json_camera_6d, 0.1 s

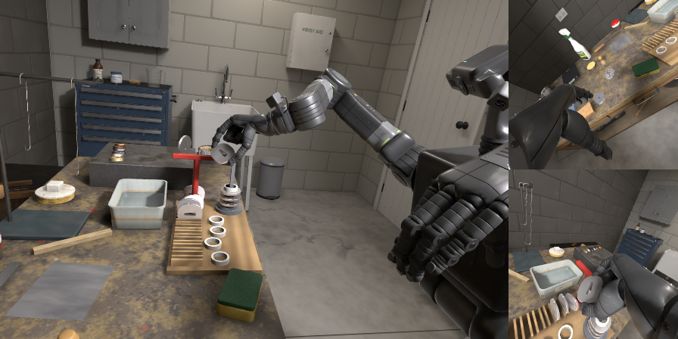R -75 -43 797, -61 78 16, -64 -60 49, 36, tips 15 12 125, 15 81 126, 6 45 63, -10 43 56, -22 42 51. L 210 94 349, -12 94 32, 98 6 19, 96, tips 15 12 123, 21 -106 124, 4 -106 125, -13 -107 122, -28 -104 102. Base. Camera 411, 12 -94 -32
{"right": {"position": [-0.075, -0.043, 0.797], "rotation": [-0.478, -0.194, -0.857, -0.635, -0.597, 0.490], "gripper": 0.036, "thumb": [0.015, 0.012, 0.125], "index": [0.015, 0.081, 0.126], "middle": [0.006, 0.045, 0.063], "ring": [-0.010, 0.043, 0.056], "little": [-0.022, 0.042, 0.051]}, "left": {"position": [0.210, 0.094, 0.349], "rotation": [-0.155, -0.334, 0.930, 0.981, 0.061, 0.186], "gripper": 0.096, "thumb": [0.015, 0.012, 0.123], "index": [0.021, -0.106, 0.124], "middle": [0.004, -0.106, 0.125], "ring": [-0.013, -0.107, 0.122], "little": [-0.028, -0.104, 0.102]}, "base": [0.000, 0.000, 0.000]}

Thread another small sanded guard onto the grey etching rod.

{"right": {"position": [-0.064, -0.050, 0.814], "rotation": [-0.501, -0.420, -0.757, -0.501, -0.572, 0.649], "gripper": 0.021, "thumb": [0.016, 0.031, 0.122], "index": [0.017, 0.063, 0.123], "middle": [0.006, 0.045, 0.064], "ring": [-0.010, 0.042, 0.057], "little": [-0.021, 0.042, 0.051]}, "left": {"position": [0.210, 0.094, 0.349], "rotation": [-0.155, -0.333, 0.930, 0.981, 0.061, 0.186], "gripper": 0.096, "thumb": [0.015, 0.012, 0.123], "index": [0.021, -0.106, 0.124], "middle": [0.004, -0.106, 0.125], "ring": [-0.013, -0.107, 0.122], "little": [-0.028, -0.104, 0.102]}, "base": [0.000, 0.000, 0.000]}
